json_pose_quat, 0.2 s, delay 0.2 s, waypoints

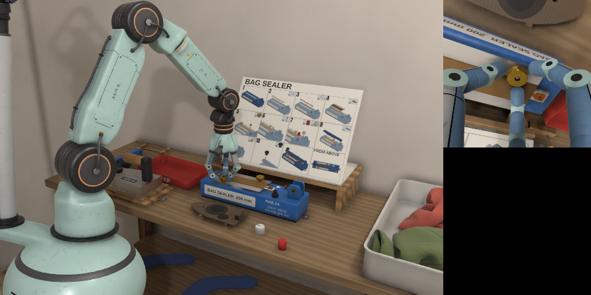R 348 -219 90, 0 0 -100, 33 94 0, 32, tips 0 -23 146, 21 12 147, -21 12 147. Base. Camera -847 -668 665, 87 33 -35, 35 -94 -1
{"arm": {"position": [0.348, -0.219, 0.090], "rotation": [0.001, -0.167, -0.986, 0.000], "gripper": 0.032, "thumb": [0.000, -0.023, 0.146], "index": [0.021, 0.012, 0.147], "middle": [-0.021, 0.012, 0.147]}, "base": [0.000, 0.000, 0.000]}

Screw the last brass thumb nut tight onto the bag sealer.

{"arm": {"rotation": [0.001, -0.204, -0.979, 0.000], "gripper": 0.008, "thumb": [0.000, -0.015, 0.146], "index": [0.012, 0.007, 0.146], "middle": [-0.017, 0.010, 0.146]}}
